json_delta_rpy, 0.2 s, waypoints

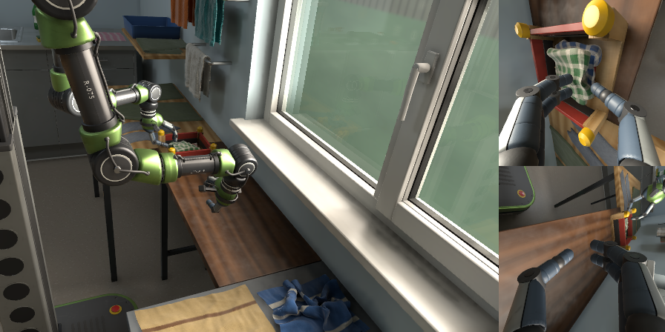R 450 -71 120, -12 78 -61, 14 62 77, 24, tips 0 -21 145, 12 20 146, -12 20 146. L 444 410 87, 61 -5 -79, -79 5 -61, 26, tips 0 22 145, 12 -21 146, -12 -21 146. Base. Camera 63 -1060 822, 41 78 -48, 91 -41 10

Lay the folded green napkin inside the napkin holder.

{"right": {"position": {"x": 0.3, "y": 0.2, "z": -0.1}, "thumb": {"thumb_x": 0.0, "thumb_y": -0.5, "thumb_z": -0.1}, "index": {"index_x": 0.0, "index_y": 0.0, "index_z": -0.1}, "middle": {"middle_x": 0.0, "middle_y": -0.1, "middle_z": 0.1}}, "left": {"position": {"x": -4.3, "y": 2.8, "z": 17.7}, "rotation": {"roll": 0.0, "pitch": 0.1, "yaw": 1.8}, "thumb": {"thumb_x": 0.0, "thumb_y": 0.1, "thumb_z": -0.1}, "index": {"index_x": 0.0, "index_y": -0.2, "index_z": 0.1}, "middle": {"middle_x": 0.0, "middle_y": 0.1, "middle_z": 0.1}}, "base": {"forward": -0.2, "left": 0.0, "turn_left": 0.0}}
